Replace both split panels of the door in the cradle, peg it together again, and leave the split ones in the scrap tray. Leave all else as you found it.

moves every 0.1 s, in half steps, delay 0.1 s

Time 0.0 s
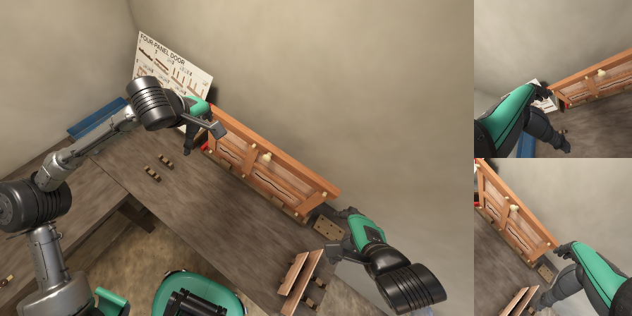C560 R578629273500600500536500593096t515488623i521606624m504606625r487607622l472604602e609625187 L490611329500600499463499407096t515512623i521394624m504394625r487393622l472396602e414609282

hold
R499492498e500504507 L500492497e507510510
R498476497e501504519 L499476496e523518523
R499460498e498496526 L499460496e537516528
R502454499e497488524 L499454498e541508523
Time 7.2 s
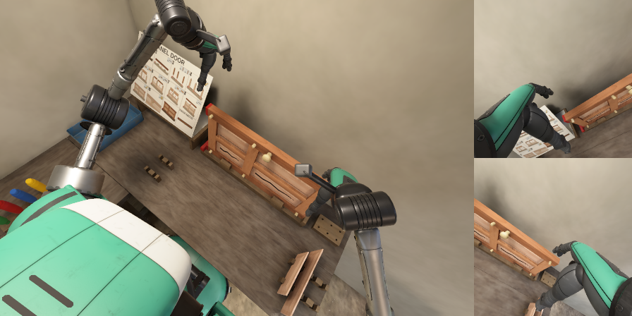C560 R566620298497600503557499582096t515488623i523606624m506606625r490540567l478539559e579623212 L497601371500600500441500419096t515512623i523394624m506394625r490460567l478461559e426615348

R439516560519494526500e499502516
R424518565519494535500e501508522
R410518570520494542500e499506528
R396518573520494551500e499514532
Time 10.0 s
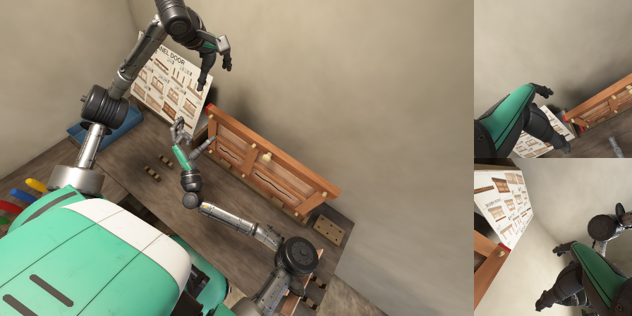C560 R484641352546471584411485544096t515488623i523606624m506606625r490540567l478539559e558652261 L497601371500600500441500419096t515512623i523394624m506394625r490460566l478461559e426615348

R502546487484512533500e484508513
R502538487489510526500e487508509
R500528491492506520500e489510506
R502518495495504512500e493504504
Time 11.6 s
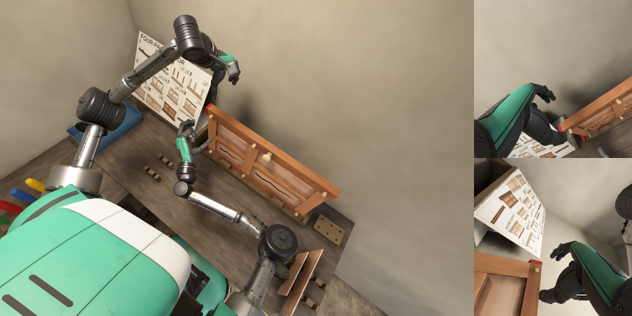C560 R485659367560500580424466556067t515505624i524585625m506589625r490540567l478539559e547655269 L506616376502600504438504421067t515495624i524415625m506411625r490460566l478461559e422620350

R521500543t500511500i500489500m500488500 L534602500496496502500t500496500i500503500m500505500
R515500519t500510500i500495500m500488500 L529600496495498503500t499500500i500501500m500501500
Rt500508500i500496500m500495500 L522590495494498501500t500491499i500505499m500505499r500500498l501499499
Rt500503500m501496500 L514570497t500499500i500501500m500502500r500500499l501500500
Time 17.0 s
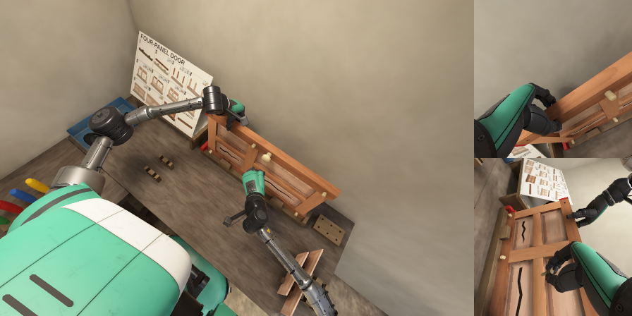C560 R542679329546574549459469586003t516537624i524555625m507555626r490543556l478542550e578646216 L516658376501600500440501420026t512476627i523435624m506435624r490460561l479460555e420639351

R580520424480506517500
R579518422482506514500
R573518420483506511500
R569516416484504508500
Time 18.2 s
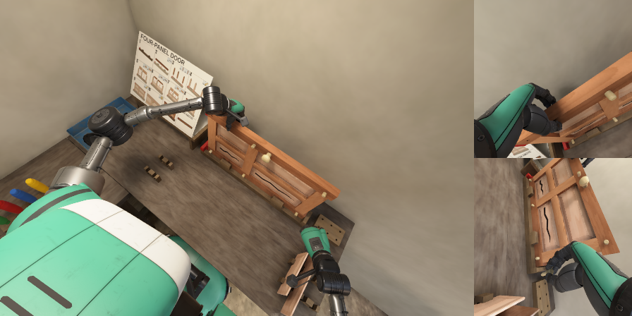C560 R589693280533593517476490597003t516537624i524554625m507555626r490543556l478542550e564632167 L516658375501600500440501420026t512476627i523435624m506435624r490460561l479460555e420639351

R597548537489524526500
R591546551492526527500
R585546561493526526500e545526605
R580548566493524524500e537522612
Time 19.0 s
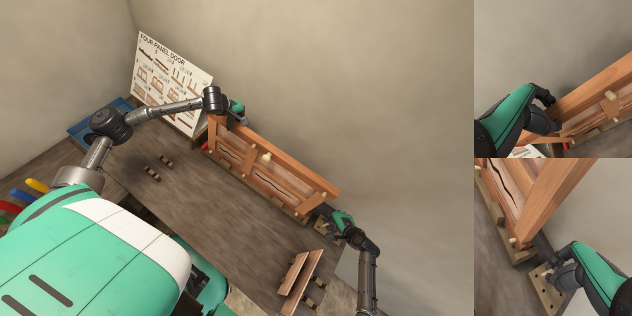C560 R622714299500600500510500600003t516537624i524554625m507555626r490543556l478542550e578643204 L516658376501600500440501420026t512476627i523435624m506435624r490460561l479460555e420639351

R502524504
hold
R498500501t502518493m499490495
hold
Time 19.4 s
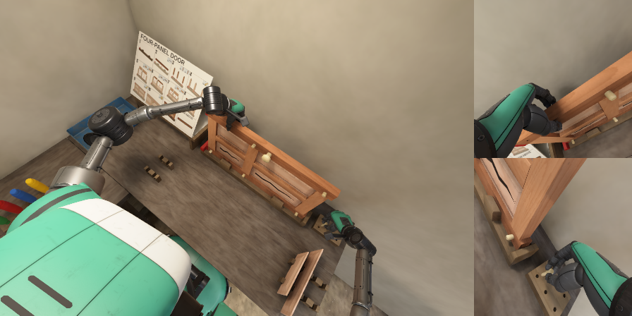C560 R622719300500600500510500599003t515537624i524554625m506555625r490543556l478542550e578646209 L516658376501600500440501420026t512476627i523435624m506435624r490460561l479460555e420639351

R497500499501500497500
R493502495502500495500
R489504492504500491500
R486504491505500493500
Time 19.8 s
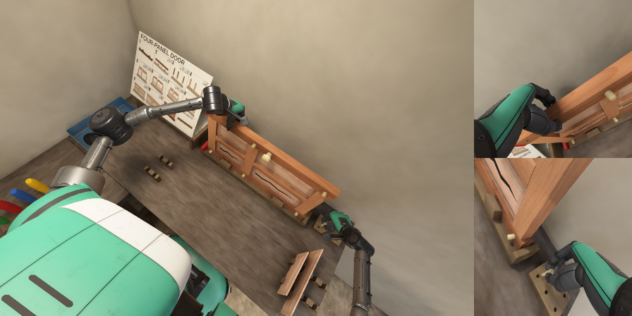C560 R621719299502600501510499599002t516537624i525554625m506555625r490543556l478542550e578645207 L516658376501600500440501420026t512476627i523435624m506435624r490460561l479460555e420639351

R487504493505500493500
hold
R496502497501500497500
R499506498
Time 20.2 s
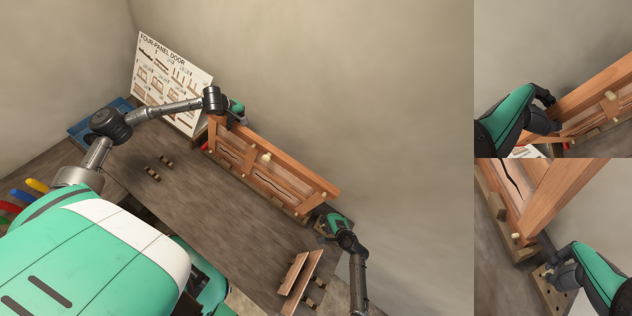C560 R620720298507600504510496599002t516537624i525554625m506555625r490543556l478542550e578645203 L516658376501600500440501420026t512476627i523435624m506435624r490460561l479460555e420639351

R499510498
R500512500
R500510500
R500506500
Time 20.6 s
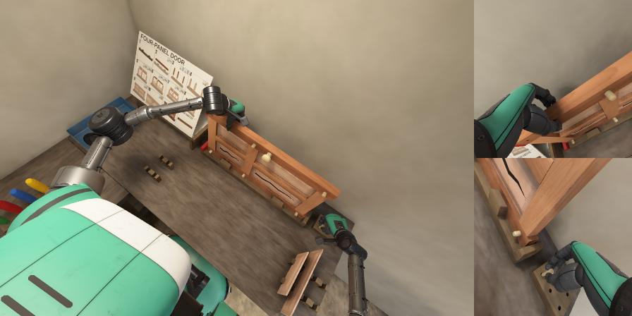C560 R620722298507600504510496599002t516537624i525554625m506555625r490543556l478542550e578646203 L516658376501600500440501420026t512476627i523435624m506435624r490460561l479460555e420639351

hold
hold
R500506500t500517493
R500512500
R500514500
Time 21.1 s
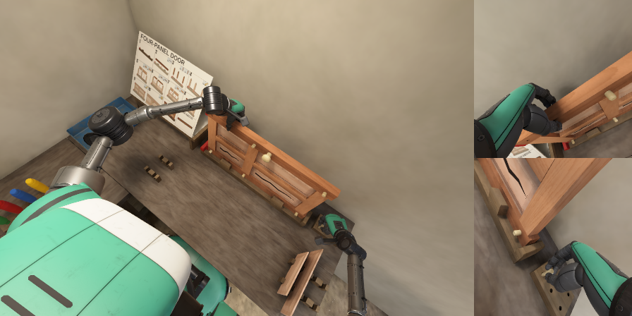C560 R620723298507600504510496599002t516537624i525554625m506555625r490543556l478542550e578646204 L516658376501600500440501420026t512476627i523435624m506435624r490460561l479460555e420639351

R499518498500500500500
hold
hold
hold
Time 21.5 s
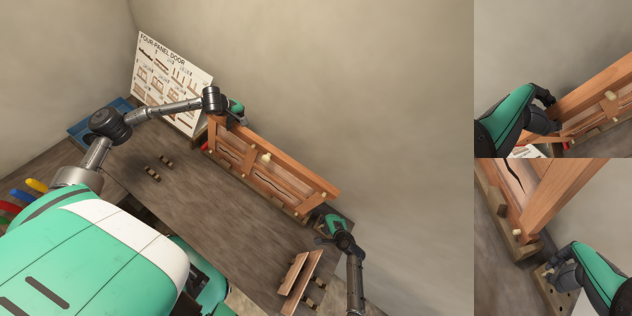C560 R620724298508600505511494599002t515538623i524554625m506554625r490543556l478542550e577647204 L516658375501600500440501420026t512476627i523435624m506435624r490460561l479460555e420639351

R496502497
R496486497
R500472500
R500462500
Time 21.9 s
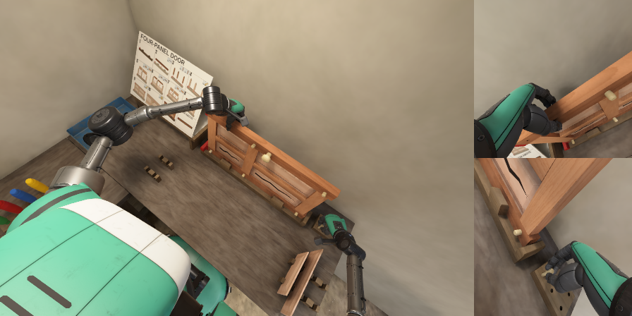C560 R619723298507600504510495599002t515537623i524554625m506555625r490543556l478542550e577646203 L516658376501600500440501420026t512476627i523435624m506435624r490460561l479460555e420639351

R497474499
hold
hold
hold
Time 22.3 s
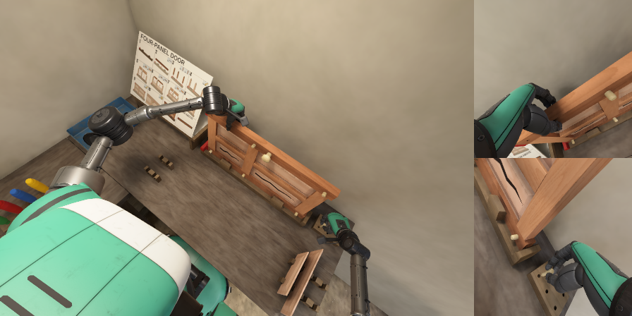C560 R619718298507600504511495599002t515537623i524554625m506555625r490543556l478542550e578644202 L516658376501600500440501420026t512476627i523435624m506435624r490460561l479460555e420639351

R503514501503500501500
R505528502504500500500e500508509
R505526502504500500500e499506507
R504514503504500500500
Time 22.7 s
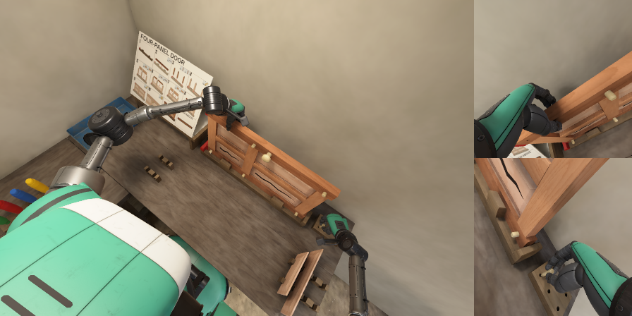C560 R620722298507600506510493599002t515537623i524554625m506555625r490543556l478542550e578645203 L516658376501600500440501420026t512476627i523435624m506435624r490460561l479460555e420639351

R500512500
R497512499
R499512498
R500510500
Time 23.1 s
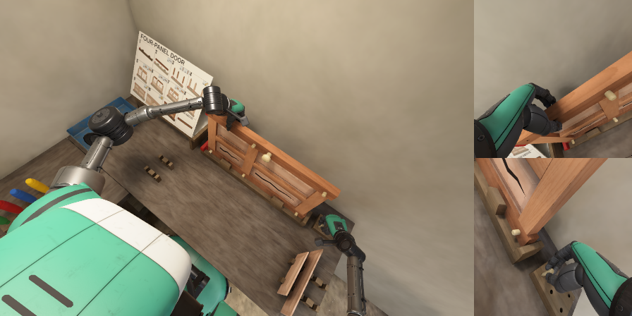C560 R620724299507599507510492599002t515537623i524554625m506555625r490543556l478542550e577647203 L516658376501600500440501420026t512476627i523435624m506435624r490460561l479460555e420639351

R500506500
hold
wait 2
R500506500
R500512500
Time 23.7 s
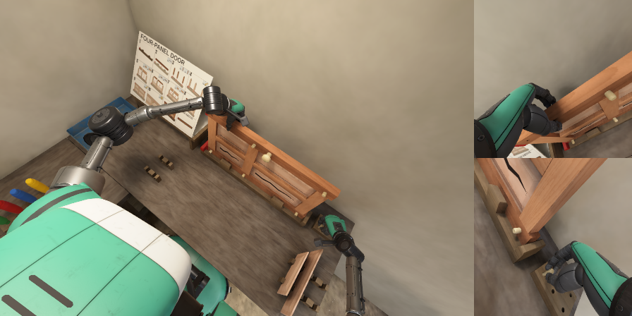C560 R620725299507599507511492599002t515537623i524554625m506555625r490543556l478542550e577647204 L516658376501600500440501420026t512476627i523435624m506435624r490460561l479460555e420639351

R500514500
R500512500
R500508500
hold
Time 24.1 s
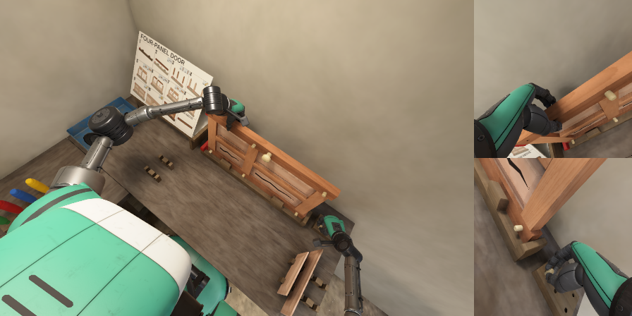C560 R620728299507599507510492599002t515537623i524554625m506555625r490543556l478542550e577649205 L516658376501600500440501420026t512476627i523435624m506435624r490460561l479460555e420639351

hold
Rt502515495i497493497m500492496l500500501
R500498500t501504498i499502499m500501498r500498504
Rt500491501i500511501m500511500r500496506l501498505
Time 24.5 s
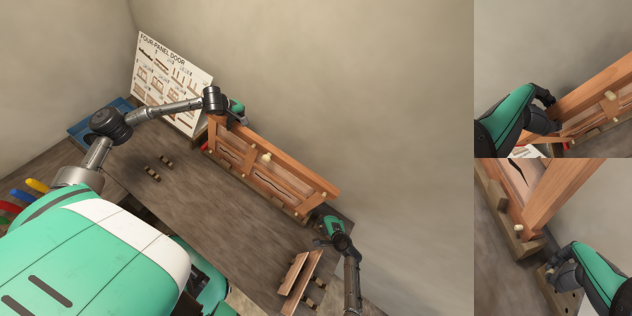C560 R620728299507599508510492599003t516537623i524555625m506555625r490543556l478542551e577649205 L516658376501600500440501420026t512476627i523435624m506435624r490460561l479460555e420639351

R500496500t499487501i501513500m500514500r500498505l501497508
Rt499486501i500512500m500513501
R499496498t500493500i499506499m500506500r500500502
R499496498t500498500i499502500r500500502
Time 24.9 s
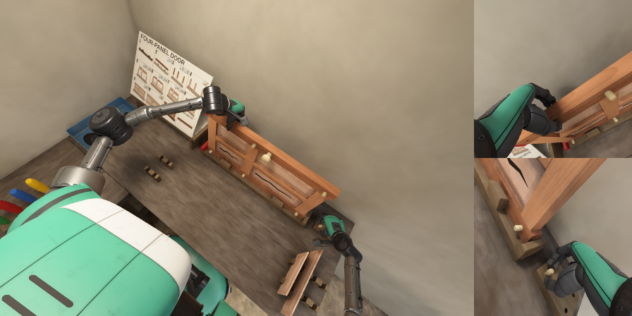C560 R620728299507599507510492599030t515525624i524569625m506569625r490540562l479539558e577649205 L516658376501600500440501420026t512476627i523435624m506435624r490460561l479460555e420639351

R499492498r500500502l500500501
R497478499r500500502
R491464496r500500502
R467460481496500500500
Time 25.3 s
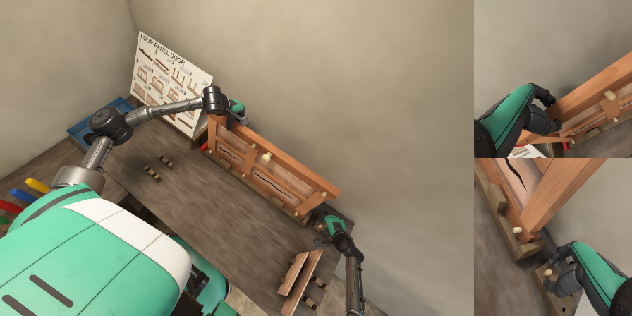C560 R620725298507599507511492599031t515524624i524569625m506570625r490540565l479539560e577648204 L516658376501600500440501420026t512476627i523435624m506435624r490460561l479460555e420639351

R439464467492500502500
R416472461490498503500
R401478462489496501500
R394476470492494498500
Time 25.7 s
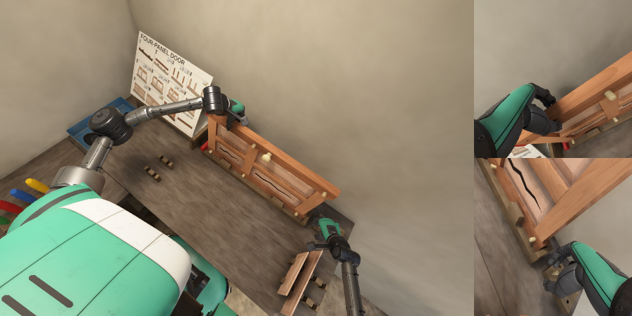C560 R607718291507600502510497599031t515524624i524569625m506570625r490540566l479539560e576642194 L516658376501600500440501420026t512476627i523435624m506435624r490460561l479460555e420639351

R390472484497492495500
R391466504504490491500
R394462518507486487500
R402458536511484483500
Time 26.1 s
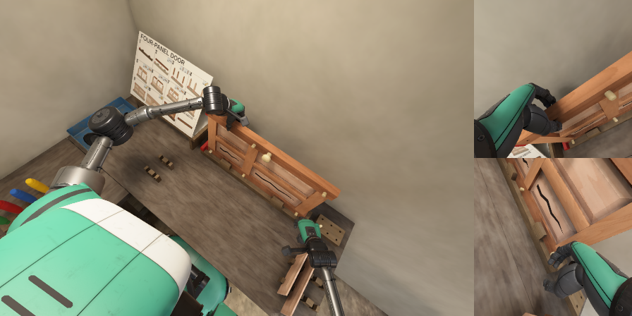C560 R585712289513599503504497600031t515524624i524569625m506570625r490540566l479539560e573638184 L516658376501600500440501420026t512476627i523435624m506435624r490460561l479460555e420639351

R409458551517484480500
R419456561520482478500e512504532
R431456566524482476500e514506540
R440456570525482475500
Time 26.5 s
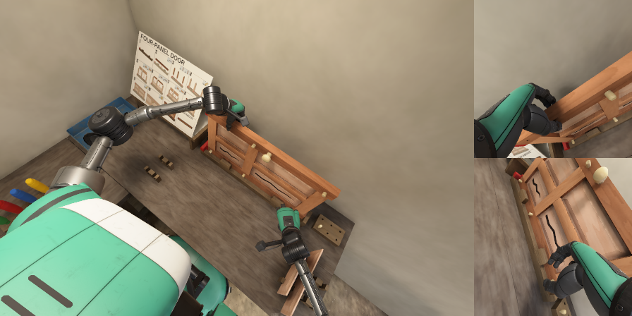C560 R567702301527595517490485598031t515524624i524569625m506570625r490540566l479539560e574639187 L516658376501600500440501420026t512476627i523435624m506435624r490460561l479460555e420639351

R445460572524482476500
R449460570524484476500
R451460565525484475500
R452460559526484473500
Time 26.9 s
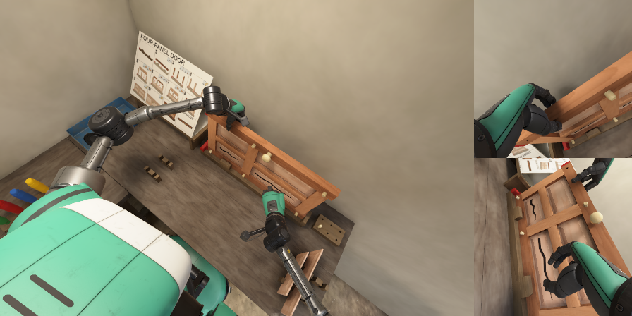C560 R556693316539584537475471592031t515524624i524569625m506570625r490540566l479539560e577642198 L516658376501600500440501420026t512476627i523435624m506435624r490460561l479460555e421639351

R454460554524486473500
R455460551524486473500e501518549
R456460546523488472500e498516548
R456462541525488471500e497520545
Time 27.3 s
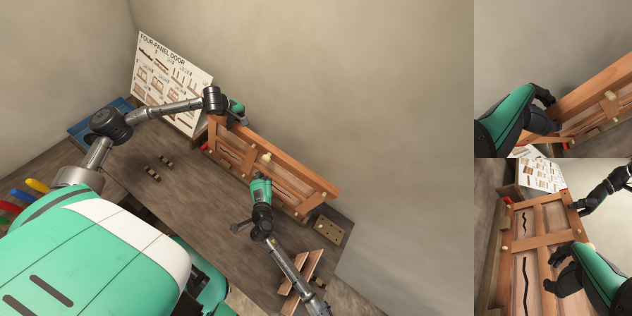C560 R547684329549567556459461583031t515524624i524569625m506570625r490540566l479539560e578647208 L516658376501600500440501420026t512476627i523435624m506435624r490460561l479460555e421639351

R458462536525488471500
R458462531523490472500
R460460528523492470500
R460462523523492470500
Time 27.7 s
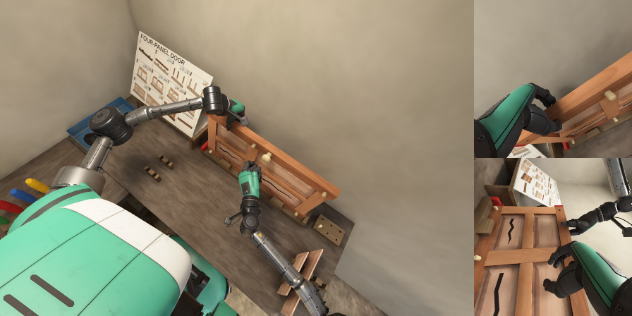C560 R538675337556545569445458572031t515524624i524569625m506570625r490540566l479539560e577651217 L516658376501600500440501420026t512476627i523435624m506435624r490460561l479460555e421639351

R462462518524492469500
R465462514524492469500
R465464512523494470500e493506526
R473464517521496471500
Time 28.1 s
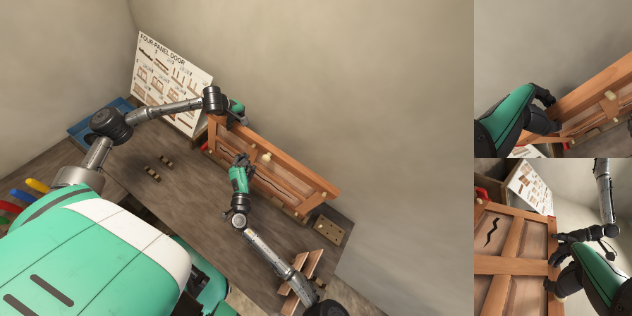C560 R530666341559519578432460562031t515524624i524569625m506570625r490540566l479539560e575655224 L516658376501600500440501420026t512476627i523435624m506435624r490460561l479460555e421639351

R485468524520496474500
R503480528513498482500
R515492528
R515496519
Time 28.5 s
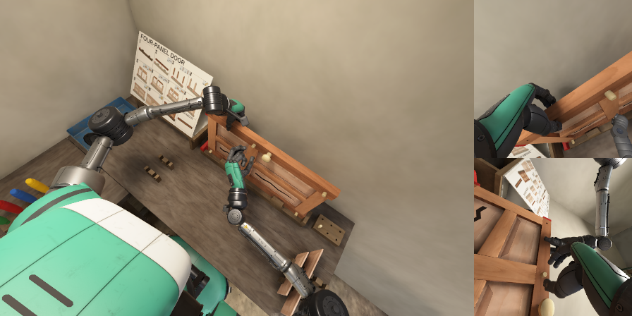C560 R528660346560500580425465556031t515524624i524569625m506570625r490540566l479539560e574655229 L516658376501600500440501420026t512476627i523435624m506435624r490460561l479460555e421639351

hold
hold
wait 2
R503500505t500502500i500498500m500498500
R507498512502498499500t500505500i500495500m500495500
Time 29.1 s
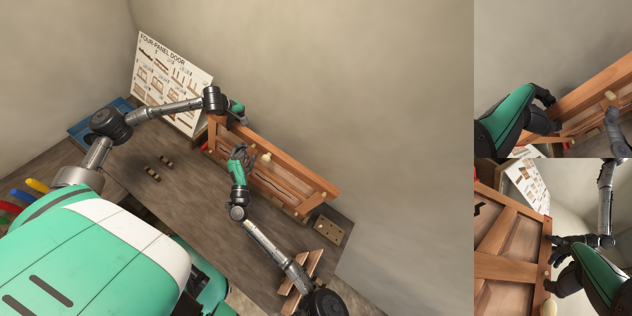C560 R530659347560500580425465556031t515524624i524569625m506570625r490540566l479539560e574655230 L516658376501600500440501420026t512476627i523435624m506435624r490460561l479460555e421639351

R512498518
R516500521t500504500i500495500m500495500
R515498519t500504500i500495500m500495500e498494510
R510498515i500495500m500495500e500492509
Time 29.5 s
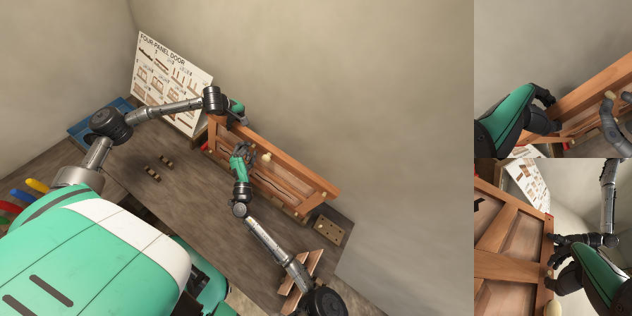C560 R532659351559499581424465555021t515529624i524564625m506565625r490540566l479539560e573655231 L516658376501600500440501420026t512476627i523435624m506435624r490460561l479460555e421639351

Rt500504500i500495500m500495500
Rt500504500i500495500m500495500
Rt500505500i500495500m500495500
Rt500505500i500495500m500495500
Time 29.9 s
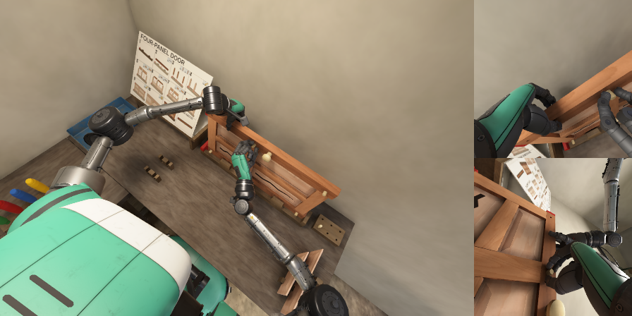C560 R533659353559499581424465555011t515532625i524558626m506558625r490540566l479539560e573654232 L516658376501600500440501420026t512476627i523435624m506435624r490460561l479460555e421639351

Rt500506500i500494500m500495500
Rt501505499i499498499m500498499
Rt501511496i499496498m500496497r500500498l500500498
Rt502518493i498493496m499493495r500500497l501500497
